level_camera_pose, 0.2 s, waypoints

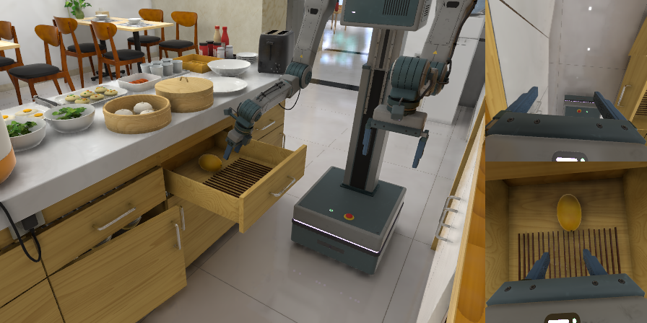R -39 627 1220, -33 92 21, 54 1 84, 66. L 375 401 768, 0 100 0, -82 0 57, 110. Camera 1283, 0 48 88, 100 -1 0
R490657555467592521554501584066 L594600442500600500418500557110

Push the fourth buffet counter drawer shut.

R502652543477595522556494583026 L594600442500600500417500557110
